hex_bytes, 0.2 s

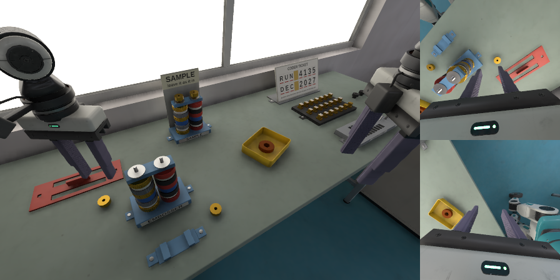R 296 276 246, 0 100 0, -14 0 -99, 69. L -261 338 271, 0 100 0, -100 0 4, 49. Base. Head -4 41. Camera 1328, 0 66 75, 100 0 0

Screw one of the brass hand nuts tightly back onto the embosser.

8008008008008008007517FE8DEA3F8168004139EF800800800800800
